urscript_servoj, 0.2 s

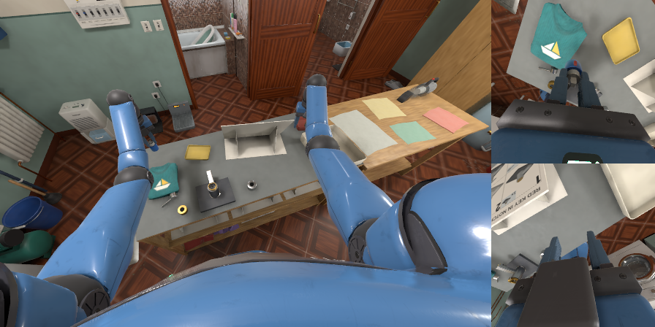R joints 17 57 47 0 -104 1, 690 -401 302, 0 0 -100, -31 -95 0, 49. L joints 12 52 59 0 -111 -159, 684 352 313, 0 0 -100, 55 -83 1, 22. Torso joints 805. Base. Camera 97 -4 899, 55 -10 -83, -16 -99 0
servoj([0.3011, 0.9946, 0.8180, 0.0003, -1.8160, 0.0187]) # right
rq_move(123) # right
servoj([0.2138, 0.9136, 1.0281, -0.0008, -1.9388, -2.7694]) # left
rq_move(195) # left
set_torso([0.805])
set_base([0.000, 0.000, 0.0000])

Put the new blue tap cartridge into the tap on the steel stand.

servoj([0.3084, 1.0163, 0.7621, 0.0037, -1.7855, 0.0128]) # right
servoj([0.2025, 0.9218, 1.0116, -0.0073, -1.9324, -2.7613]) # left
rq_move(255) # left
set_base([-0.025, 0.020, 0.0543])
